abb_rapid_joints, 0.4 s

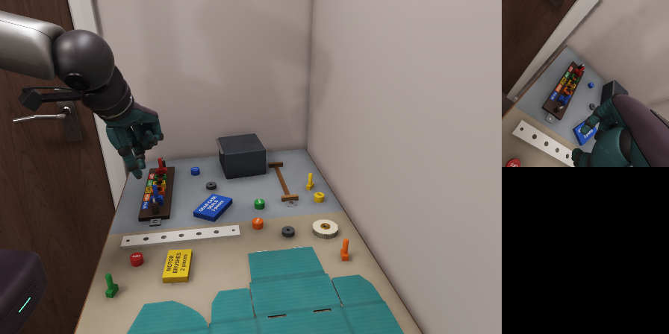R joints 31 -11 59 116 49 61 -99, 294 281 180, 16 1 -99, -24 97 -3, 12, tips 15 28 124, 15 65 126, 6 43 74, -10 40 66, -22 39 60. Torso joints 599. Base. Camera 605 -289 483, -16 88 -45, 99 17 -3
MoveAbsJ [31.0,-11.3,59.3,115.8,49.0,60.8,-99.1], vmax, fine, tool0;
g_MoveTo 11.5;
Set_thumb [14.8,27.8,124.0];
Set_index [15.4,65.4,125.6];
Set_middle [6.1,43.3,73.9];
Set_ring [-10.2,39.9,66.3];
Set_little [-21.6,39.5,59.6];
Set_torso [599.4];
Set_base [0.0,0.0,0.0];

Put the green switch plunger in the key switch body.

MoveAbsJ [13.7,-10.3,35.4,119.9,45.8,63.4,-104.1], vmax, fine, tool0;
g_MoveTo 10.9;
Set_thumb [14.8,27.3,124.1];
Set_index [15.2,65.4,125.5];
Set_middle [6.1,43.0,73.7];
Set_ring [-10.3,40.0,65.6];
Set_little [-21.0,39.6,58.8];
Set_base [-0.1,0.1,0.0];
